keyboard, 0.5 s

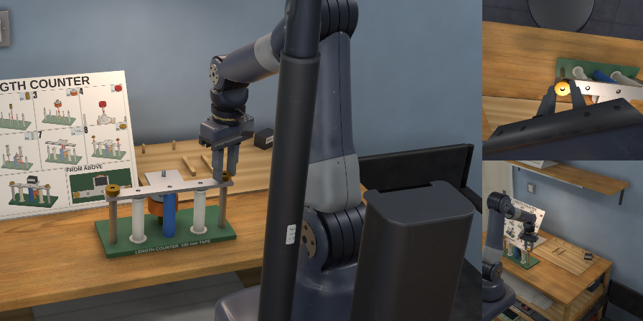R 14 796 1476, 0 100 0, -72 0 -70, 28. Base. Camera 1805, 3 46 89, 100 -6 0

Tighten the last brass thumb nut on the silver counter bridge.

> z15
